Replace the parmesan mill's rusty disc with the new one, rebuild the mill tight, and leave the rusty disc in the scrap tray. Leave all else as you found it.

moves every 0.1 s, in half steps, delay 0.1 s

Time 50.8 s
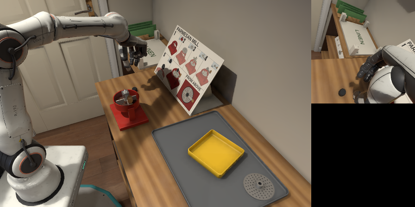C541 R462649497499600500544500590035t521538677i534594678m508594678r486557594l470555585e395564381

R491456417498554498500
R488474402498550498500
R488488398496544500500
R489498394494544499500
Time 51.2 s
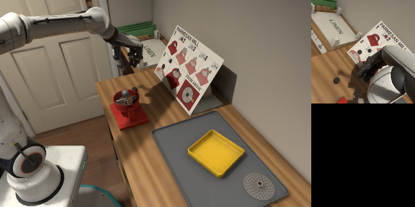C541 R460642478500600502574499567035t521538677i534594678m508594678r486557594l470555585e384562365

R491500396494542499500
R492506407496536500500
R492514419496530500500
R494522445494520501500
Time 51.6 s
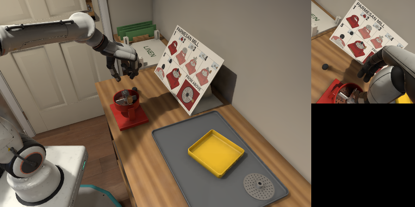C541 R459643458500600502590499544035t521538677i534594678m508594678r486557594l470555585e375563352

R496526476494508501500
R499522492
hold
R500500496498500500500
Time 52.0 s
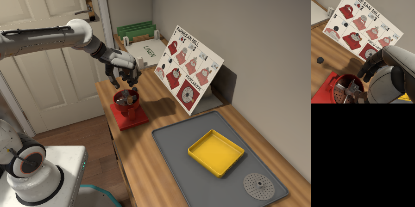C541 R459647455500600500591500540035t521538677i534594678m508594678r486557594l470555585e375563351

hold
R500500498
R500510500
R500524500
R502538500500502500500
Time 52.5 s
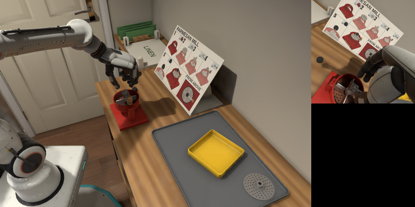C541 R459649455500600500592500540035t521538677i534594678m508594678r486557594l470555585e376563352

R502544500
R500540498
R500528498
R500514498
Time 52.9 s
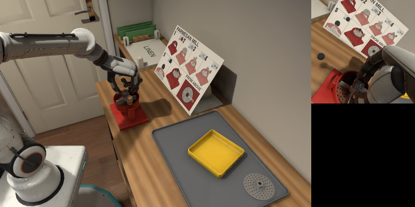C541 R459658455500600499592501540035t521538677i534594678m508594678r486557594l470555585e378563355

R500504498
hold
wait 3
R502500498
hold
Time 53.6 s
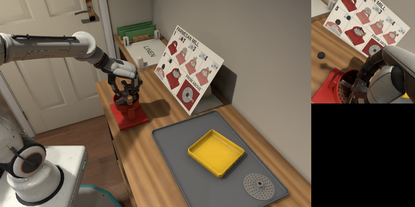C541 R459659456500600500592500540035t521538677i534594678m508594678r486557594l470555585e378563355

hold
hold
Rt500505500i500496500m501495500
Ri500495500
Rt500505500i500495500m500495500
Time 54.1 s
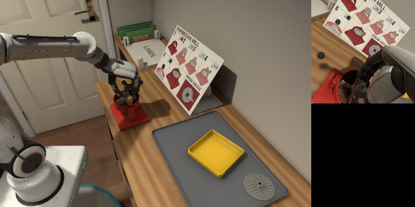C541 R459659456500600500592500540031t522540677i534592678m509592678r486557594l470555585e378563355

R500498498t500499500i500495500m500494500
Ri500495500m500494500
Ri500495500m500499500
Ri500494500
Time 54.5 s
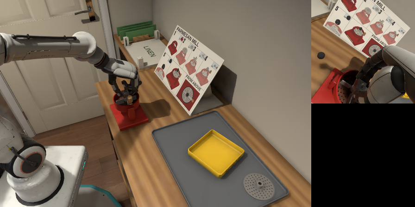C541 R459659456500600500592500540026t522539677i534586678m509586679r486557594l470555585e378563355

Rt500507498i499498499m500496498r500500499l500500499
Rt501513497i499496498m500493497r500500496l500501497
Rt501518496i498494497m499491497l501500496
R500492498r500500496l501501496
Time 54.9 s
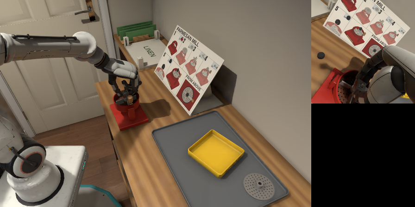C541 R459659456500600500592500539024t522540676i534585678m509586678r486557591l470556583e378563355

R500476498i499493498r500500496l501501496
R500460498r500500496l501501496
R498450498t501515496r500501496l501501497
R495448506r500501496l500501497
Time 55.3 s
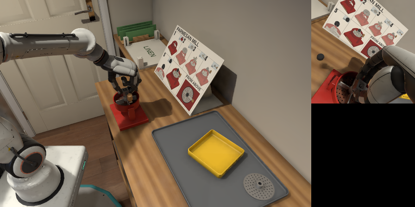C541 R459653456500600500592500539023t522541677i534586678m509586678r486557586l470557578e377563353

R489450527
R483462552502498500500r499501496l500501497
R472480580502496502500
R464496593504496502500r499502498l500501497
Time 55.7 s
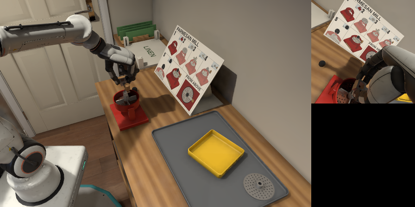C541 R456644464500600501592500540023t522541677i534586678m509586678r486558582l470558574e380562357

R464502599
R463502601504498502500m500491496r500502499l500501499
R461508601506496503500
R464520595508496503500
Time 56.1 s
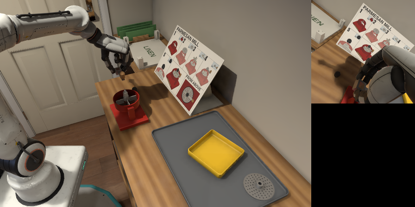C541 R447645488498600502591500542023t522541677i534585678m509586678r486560580l469559572e386562372

R467538589508494503500
R472558578508494503500
R478578560510496503500
R484592543510496503500
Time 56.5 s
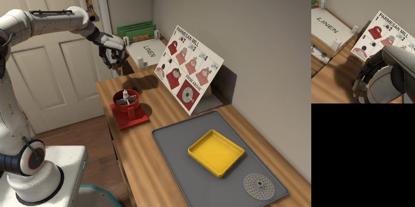C541 R441655505497600505589501545023t522541677i534585678m509586678r486560580l469560572e390565386

R489604525508494503500
R495604512508494503500
R500594502508496503500
R502578496508498503500
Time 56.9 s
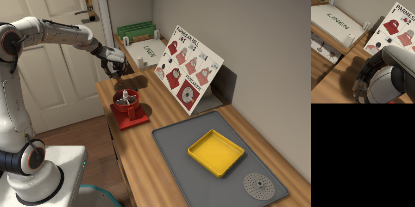C541 R438677510494599509587501549023t522541677i534585678m509586678r486560580l469560572e392568395

R503554494
R501534494
R500514496
hold
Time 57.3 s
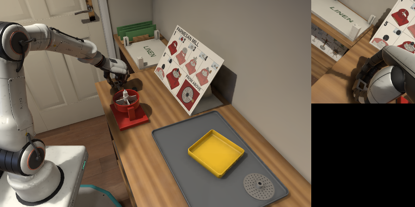C541 R438687510493599512587501549023t522541677i534585678m509586678r486560580l469560572e393569398

hold
hold
R500500498
R500504498
R500506498
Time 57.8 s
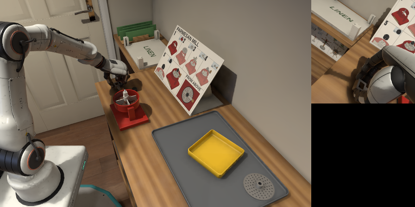C541 R438688510493599512587500549023t522541677i534585678m509586678r486560580l469560572e393569398

R500508496
R500508496498500498500
R500508498
R500498498500500500500
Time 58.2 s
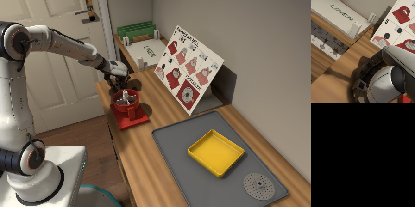C541 R438689510494599511587500549023t522541677i534585678m509585678r486560580l469560572e393569399

hold
hold
hold
hold
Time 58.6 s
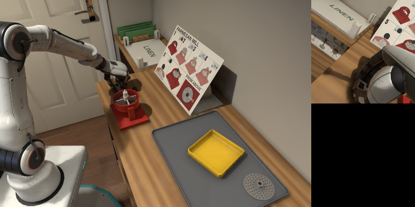C541 R439689510493599511587500549023t522541677i534585678m509585678r486561580l469560572e393569398

hold
Rt500512497i499494498m500494498r500501499
Rt500505499i500498499m500498499
Rt500499500i500501500m500501500r500499500
Rt500499500i500501500r500499500
Rt500498500i500502500m500502500
Rt500498500i500502500m500502500
Rt500495500i500506500m500506500r500500501l500499501
Rt500497500i500507500m500507500r500498506l501497504
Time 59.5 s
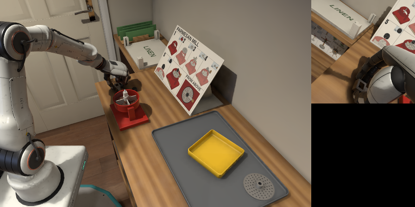C541 R439689510493599511587500549031t522537677i534589678m509590678r486560580l469559573e393569398

Rt499500500r500499505l502496505
Rt500503500r500498509l501498507
R500496500
R498482500r500499506l500500503
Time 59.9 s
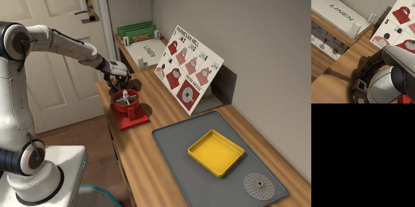C541 R439689510493599511587500549036t521538677i534595678m509595678r486557590l469556580e393569398

R498464498498500500500l500500502
R500438498498504500500r500500503l500500502
R500416500496510500500l501500503
R498400502492516497500l501500502
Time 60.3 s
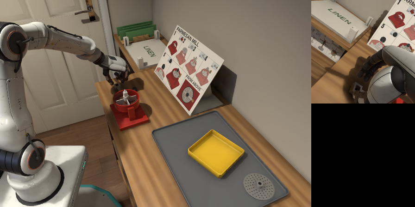C541 R439677510494599510589500546035t521538677i534595678m509595678r486557593l469556583e392567394

R498392500488522497500l501500502
R501394490488526497500
R509398475488526497500
R517412450490526497500
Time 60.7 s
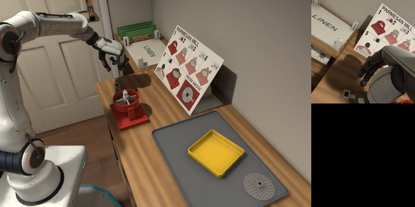C541 R439655507498600504596500529035t522538677i534595678m509595678r486557594l470556585e390566391

R526436426492524497500
R532458407494522499500
R535476399494520499500
R539488395496518500500
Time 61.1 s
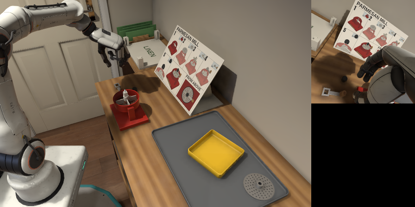C541 R446645489500600501599500513035t522538677i534595678m509595678r486557594l470556585e388563380

R539496395498518500500
R537498393498516500500
R535500395496516500500
R534504405496514500500
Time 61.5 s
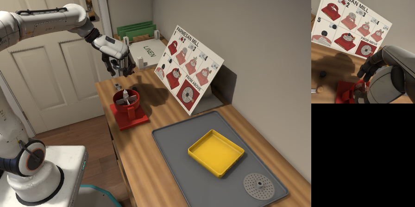C541 R454644467499600501600501501035t522538677i534595678m509595678r486557594l470556585e384562366

R528512420496512500500
R520520446496508498500
R509526473498504498500
R503520490
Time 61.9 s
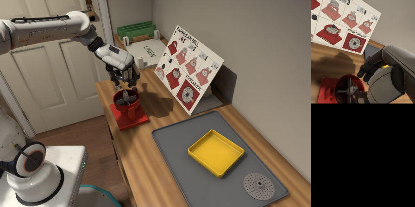C541 R459648456500600500600500495035t522538677i534595678m509595678r486557594l470556585e382562361

R500506496498502500500
hold
hold
R497510492t500503500i500498500m500497500
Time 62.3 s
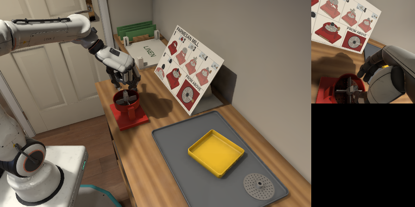C541 R459649456500600500600500494035t522538677i534595678m509595678r486557594l470556585e382562361

R495522485t500506500i500495500m500494500
R497534488
R500538496t500503499i499498500m500498499l500500499
R500536498t500508498i499496499m499496498r499500497l500500497
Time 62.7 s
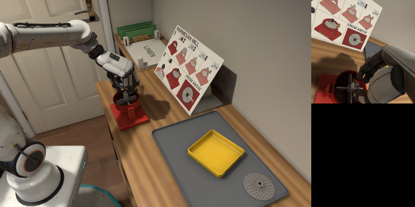C541 R458656454500600499600500494025t522544677i534590678m509589678r486557594l470556585e382562362

R500524498t499500500i500499500m499500500r499500500l500499500
Rm500500501r500500501l500500501
R500502498t500496501
hold
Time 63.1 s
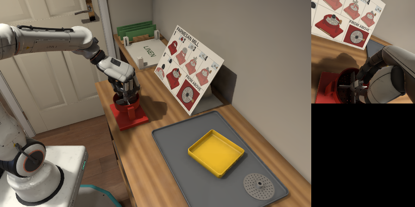C541 R458659454500600500600500494023t521544677i534589678m509589678r486557594l470556585e383562362

hold
Rt500503500i500497500m500497500
Rt500505500i500495500m500494500
Rt500505500i500495500
Rt500505500i500495500m500494500
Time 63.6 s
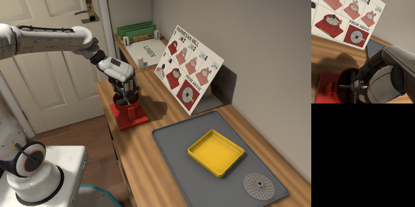C541 R458660454500600500600500494015t521548677i534585678m509584678r486557594l470556585e383562363

Rt500504500i500495500m500494500
Rt500504500i500494500m500494500
Rt500499500i500500499m500494500
Rt500502499i499497499m500499499
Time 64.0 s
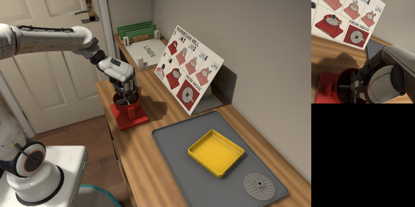C541 R458659454500600500600500494008t521550677i534582679m509577678r486557594l470556585e383562363

Rt501507498i499495498m500498498r500500498l501500498
Rt501511497i499493499m500498498r500500496l501500496
R498496498t501512497i499493498m499497498r500500496
R498480498i498492498m499497499r500500496l501501496
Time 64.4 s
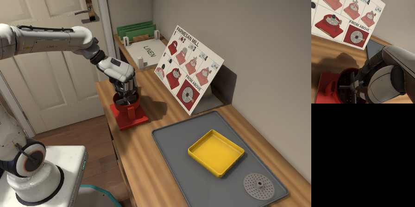C541 R458659454500600500600500494004t521552676i535582679m509574676r486557591l470556581e383562362

R500464498i498491497r500500496l501501496
R500452498t502510497r500500496
R500446498t503510497i498490497r500501496l500501497
R500444498r499501496l500501497
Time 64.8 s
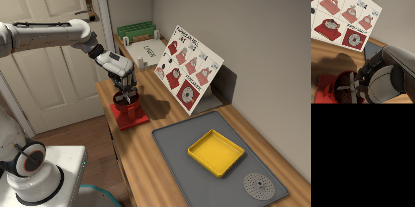C541 R458650454500600500600500494003t520553676i535582679m508573676r487557586l470557577e382562360

R500444498
R502442496r499501496l500501497
R511444491
R536458467
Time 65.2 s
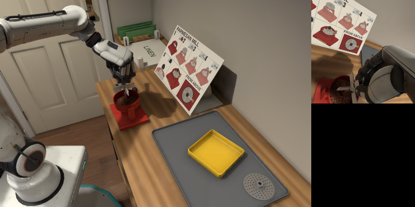C541 R459638453500600500600500494003t520553676i535582679m508572676r486558581l469559573e380562358

R560478444r500502499l500501499
R578490430
R582494424
R584496422t504509497i497490496r500502499
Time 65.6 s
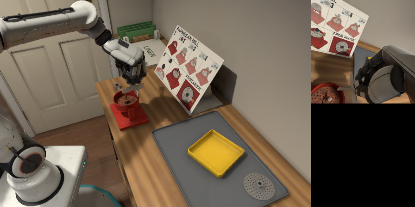C541 R475635440499600500600501495003t520553676i535582679m508572676r486560580l469560573e377562356

R584498422
R585504420500502496500
R582512422
R580528426
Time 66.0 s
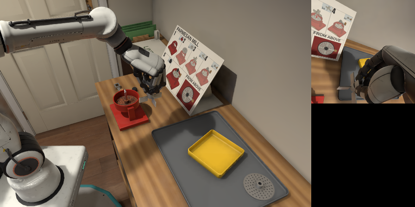C541 R493636424499600500600501494003t521553676i534582679m508572676r486561580l469560572e377562360

R575546431
R562568442
R549588453
R532602467
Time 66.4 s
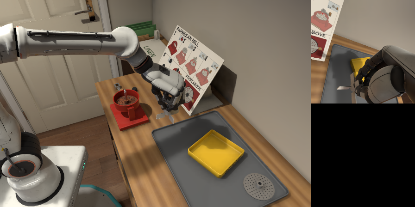C541 R507650412499600500600501494003t521553676i534582679m508572676r486561580l469560572e384562365

R518606480
R505600490500502496500
R498590496
R496568500500502498500
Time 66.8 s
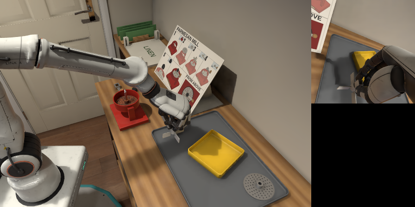C541 R510671409499600500600501493003t521553676i534582679m508572676r486561580l469560572e392562368

R498544500
R498520500
R498506500
hold
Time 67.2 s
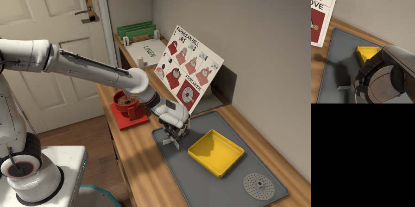C541 R510677409499600500600501493003t521553676i534582679m508572676r486561580l469560572e395563369

R498498500
hold
hold
R498500498500500498500
R498504498
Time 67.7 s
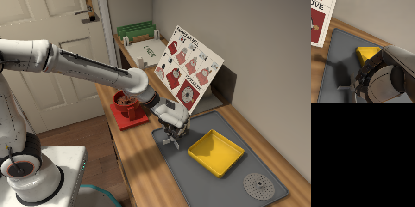C541 R510677409500600500600500493003t521553676i534582679m508572676r486561580l469560572e394563369

R496508500500502496500
R496510500
R496508498502502496500
R498508498502502496500
